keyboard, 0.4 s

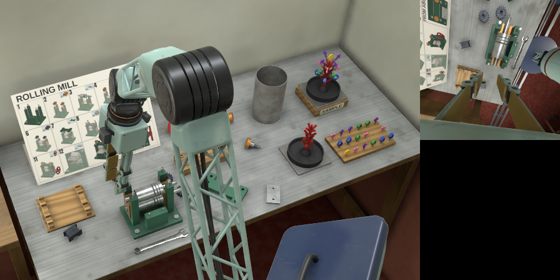R -206 1414 1116, -15 98 -10, 55 0 -83, 46. Base. Camera 1611, 3 74 67, 100 -4 0

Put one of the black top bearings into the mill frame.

> a69 f71 s23 k5 q6 j7
